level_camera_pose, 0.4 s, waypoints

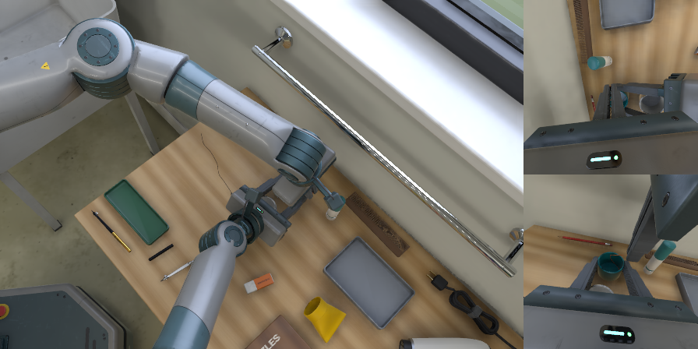R 117 912 384, 57 50 65, 75 0 -66, 59. L 151 871 361, 22 96 16, -65 27 -71, 4. Camera 944, 5 91 42, 100 -5 0
R529728346557550565575500434059 L538718340522596516435527429004

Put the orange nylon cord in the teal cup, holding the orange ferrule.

R529728346557550565575500434055 L530722345514599506432514428000
